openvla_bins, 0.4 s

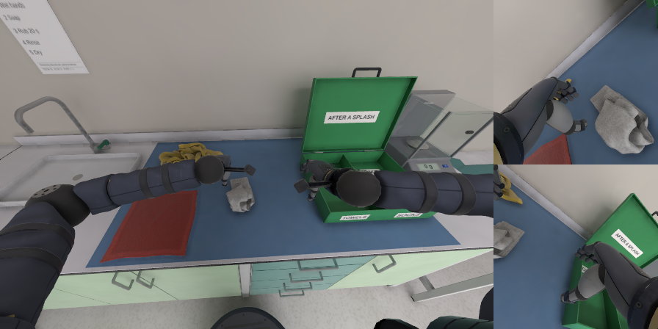R 199 63 544, -1 54 84, -2 -84 54, 86, tips 15 -4 124, 21 98 125, 4 97 125, -13 98 122, -27 98 106. L -77 45 626, -1 60 80, -1 80 -60, 51, tips 15 -14 124, 21 -80 125, 4 -80 125, -12 -80 122, -28 -82 109. Base. Head -6 43. Camera 1477, 0 -73 -68

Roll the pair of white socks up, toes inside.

85 144 129 138 118 119 233 128 128 128 128 128 128 128 128 128 128 128 128 128 128 128 51 113 129 115 162 163 120 128 124 128 128 129 128 128 130 128 128 129 128 128 129 128 128 128 128 128 128
